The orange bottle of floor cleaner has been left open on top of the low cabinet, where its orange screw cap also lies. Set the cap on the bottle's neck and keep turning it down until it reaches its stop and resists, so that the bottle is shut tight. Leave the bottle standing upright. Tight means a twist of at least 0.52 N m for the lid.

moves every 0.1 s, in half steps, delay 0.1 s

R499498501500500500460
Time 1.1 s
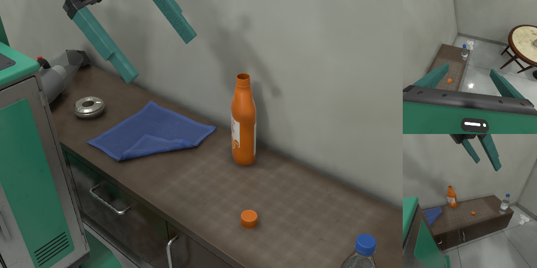C535 R483575408557573462441504419128e396435429

R501504516500498500460
R507512538499494501460
R513522564500488503500
R514530582500484506500
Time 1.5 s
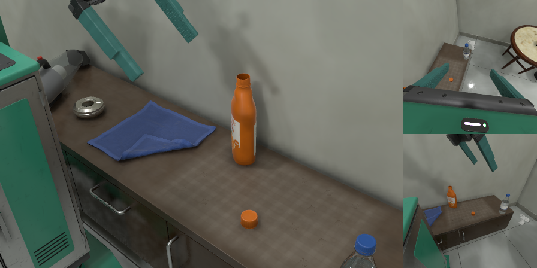C535 R485578415558574465445504417128e399437432

R519536595501478507500
R523542607501472507500
R524544609501470504463
R523544610501470504500
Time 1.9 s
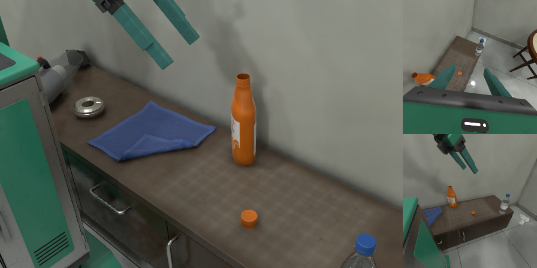C535 R490586434559576474459501409074e405440437

R526544610501470504500
R527546609500470503500
R526548607500470503500
R524546603501470501500
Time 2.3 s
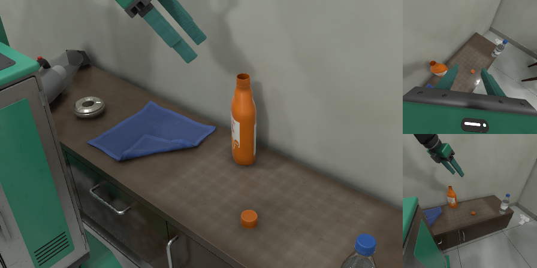C535 R496596457561578487480500402070e415448445

R529548605501470499500
R530552603500472497500
R530554600500474497500
R532558599500474497500
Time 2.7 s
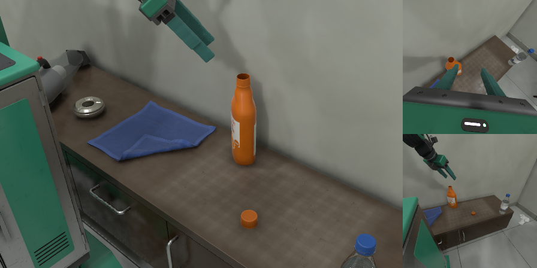C535 R502607480563578500500500400070e425458454

R533556586500480497500
R531552568500486497500
R527548549501490499500
R524542530
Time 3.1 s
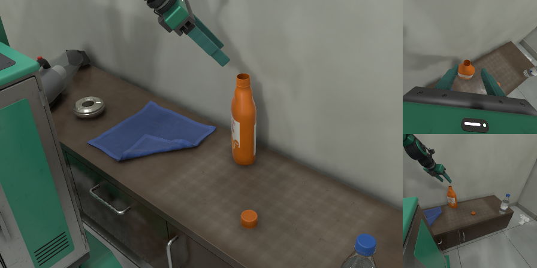C535 R509620497563577508514499401070e433471463

R516526513501498499500
hold
R499500501
hold
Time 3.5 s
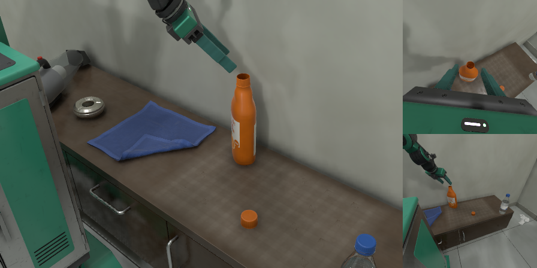C535 R512624499564576510516500401070e437478465

hold
hold
R499498501
R497496503
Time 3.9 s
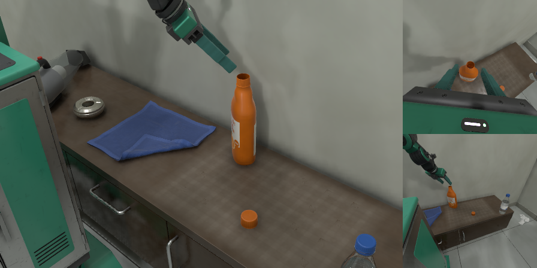C535 R512624499564576510516500401070e437478465

hold
hold
R501504501500500500496
R511522503
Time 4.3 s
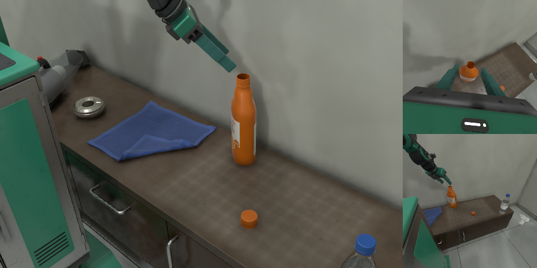C535 R512624500564576510516500401070e437478465

R524540501
R530548501
R530550501
R523538503
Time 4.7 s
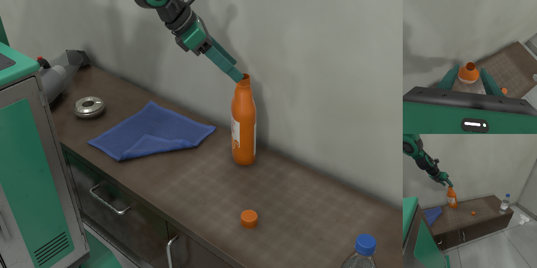C535 R517633500564577510515500401066e442485466

R517526503
R507512501
hold
hold
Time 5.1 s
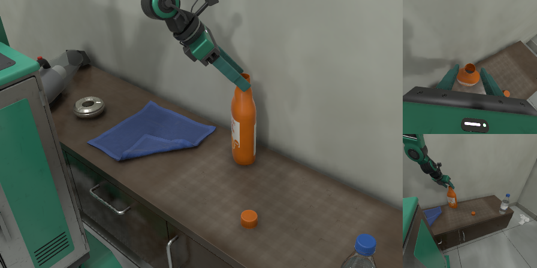C535 R521638500564576510516500401066e445491467

R499500501500500500496
hold
R499500501500500500496
hold
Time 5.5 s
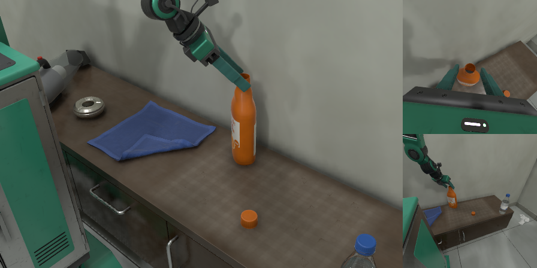C535 R521638500564576510516500401066e445491467

hold
R499498501500500500496
hold
R499498501499500499496
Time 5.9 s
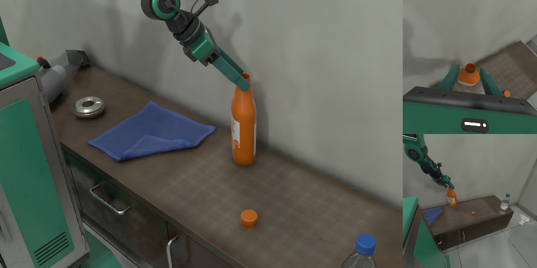C535 R521638500564576510516500401062e445491467

hold
R499498501500500500496
hold
R497500500500500500496
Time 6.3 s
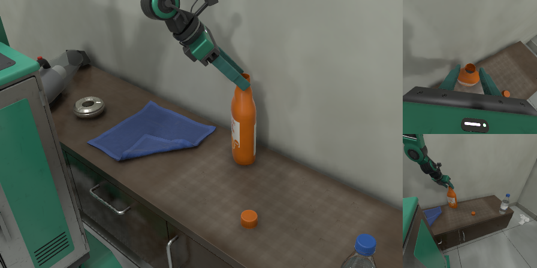C535 R521638500564576510516500401058e445491467

R497500500
R499498501500500500496
hold
R499498501500500500496
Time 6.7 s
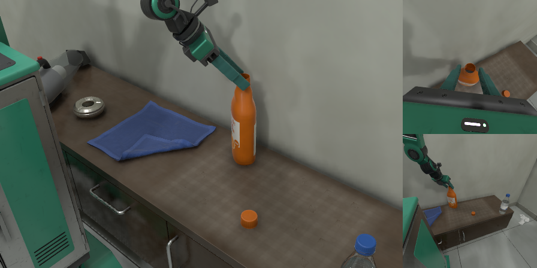C535 R521638500564576510516500401054e445491467

hold
R499500501500500500496
hold
R500500500500500500496
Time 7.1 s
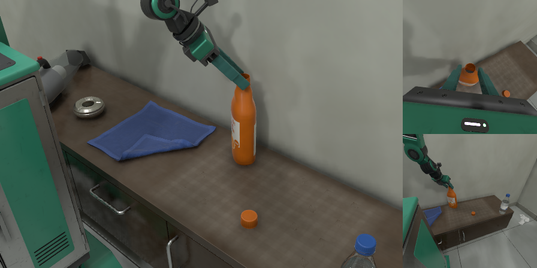C535 R520638500564576510516500401046e445491467

R500498500500500500496
hold
R499498501499500499496
hold
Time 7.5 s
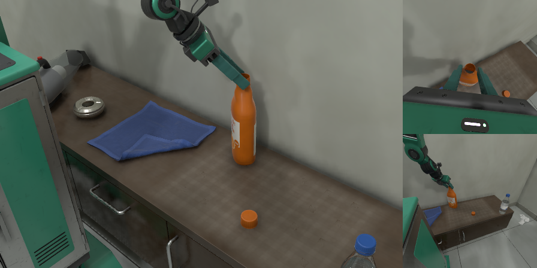C535 R521638500564576510516500401046e445491467

R499500501500500500496
hold
R499498501500500500496
hold
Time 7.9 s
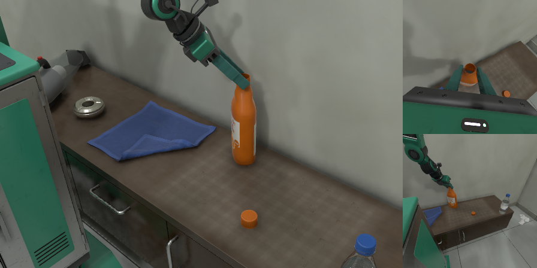C535 R521638500564576510516500401042e445491467

hold
R497500500499500501496
hold
R499498501500500500496
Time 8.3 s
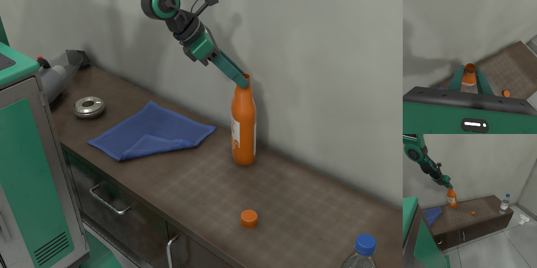C535 R521638500563577510516500401034e445491467

hold
R499498501500500500496
hold
hold
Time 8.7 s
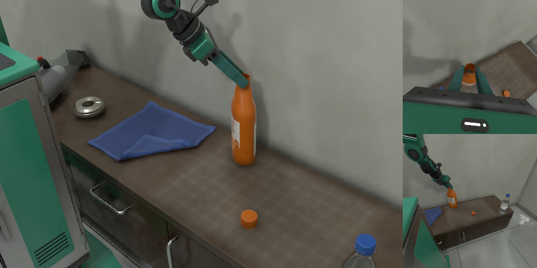C535 R521638500563577510516500401034e445491467

R499492501
R497486500
R496482496
R493482493
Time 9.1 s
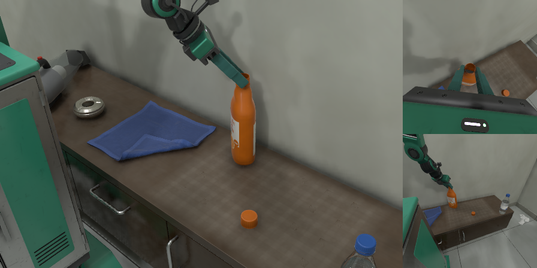C535 R520637499563577510516500401034e444489467

R487486490
R483486486500502497500
R480490483
R483494486
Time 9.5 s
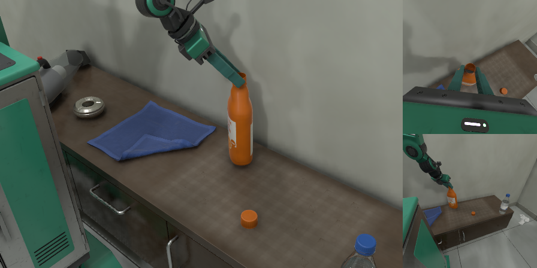C535 R517636497563577510515500401034e444488466

R487500490
R493500493
R494502497
R496502499
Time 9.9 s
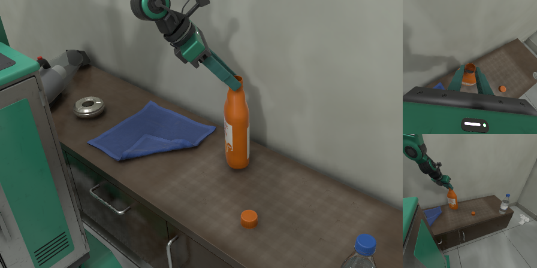C535 R515637495563577510515500401034e444487466

R497502500
R500502500500500500536
hold
hold
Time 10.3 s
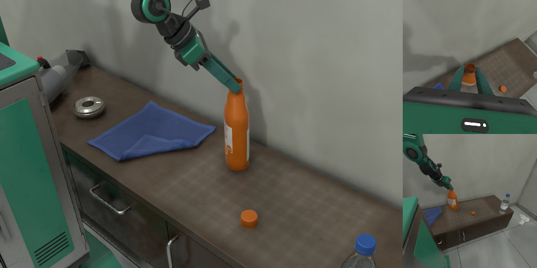C535 R516638494563577510515500401034e444488466

hold
hold
hold
R496498501
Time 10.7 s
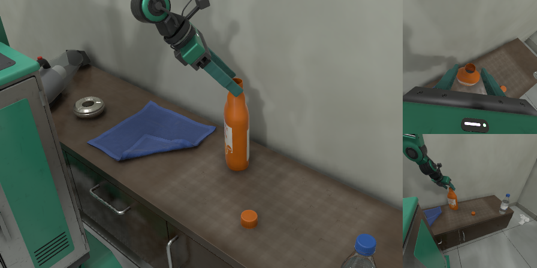C535 R516638495563577510515500401070e444488466

R486480500
R473458499
R462440496
R460436494
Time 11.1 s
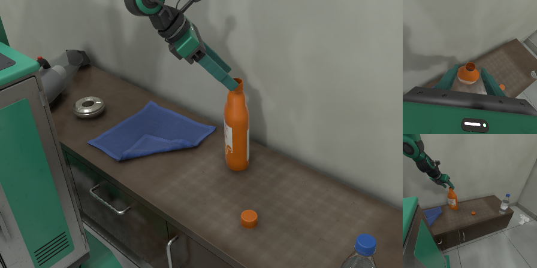C535 R511630494563577510515500401070e440480465

R475458497
R489484500499500499500
hold
R500502500500500500500
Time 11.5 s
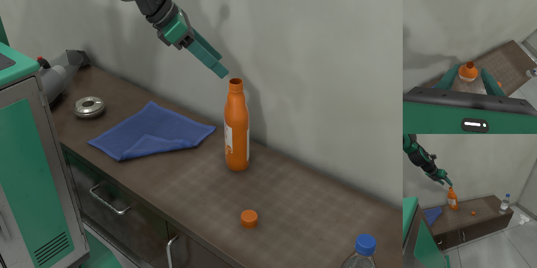C535 R507625494564576510515500401070e436475464

R500500500
hold
R499498499
R503490480504504501500
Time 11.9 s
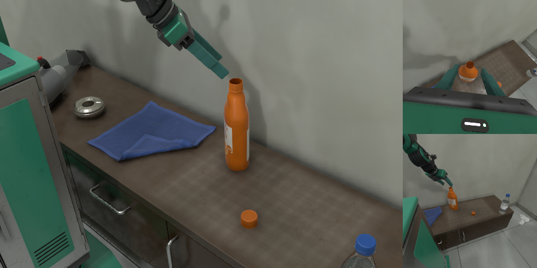C535 R507625493564576510515500401070e436476464

R508478458511508503500
R510472436520510506500
R510472419524512507500
R507480405525514508500
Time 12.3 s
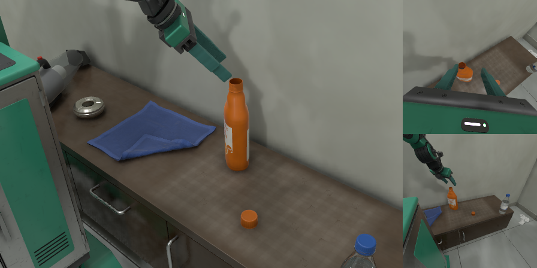C535 R509621482562577514509511401070e437471455

R504492397524516510500
R507514394520520508500
R509538397513522507500
R512562414507520507500
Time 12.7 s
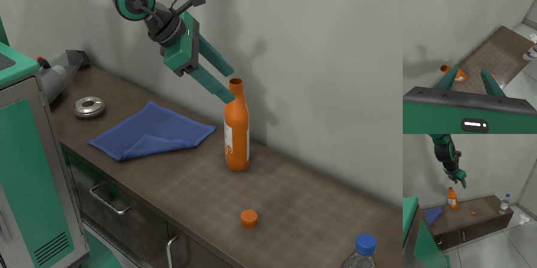C535 R511621460560578518494527404070e441466434

R512580425503520511500
R511588443497516525500
R507590456492514542500
R506588469492512551500
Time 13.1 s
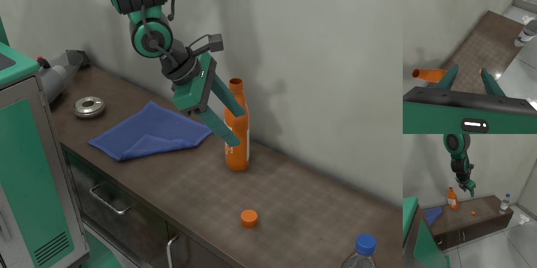C535 R514639445550586511477525406070e451477426

R503586477492510551500
R506594480492510548500
R510598484492512545500
R511592489494510534500e551628488
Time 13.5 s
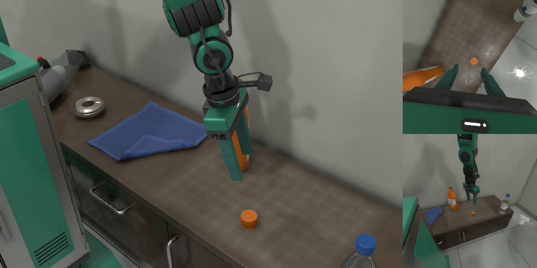C535 R516660439516599503463508407070e460492426

R511580494497508523500
R510562496497506511500
R510548499499504504500
R506524500
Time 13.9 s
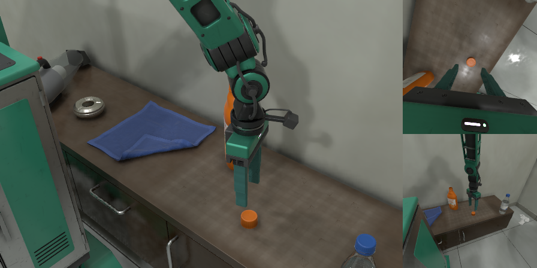C535 R518676438500600500458500409070e467513426

R500506500
hold
hold
R497522497500500500494
